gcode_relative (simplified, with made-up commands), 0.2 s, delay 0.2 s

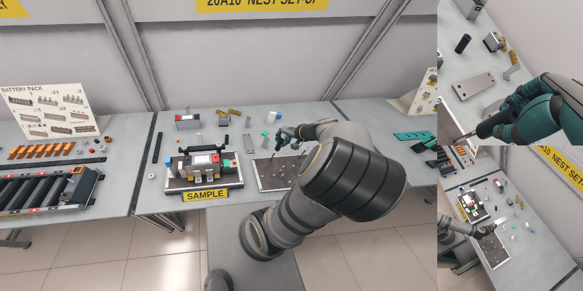R 392 -165 179, 3 2 -100, 97 25 3, 17, tips 11 24 105, 18 53 106, 3 54 107. Base. Head -6 53. Camera 13 151 690, 60 -6 -80, -10 -100 0

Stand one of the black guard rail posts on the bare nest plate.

G91 G1 X-0.4 Y0.1 Z-3.6 A0.0 B0.0 C0.0 S1.8
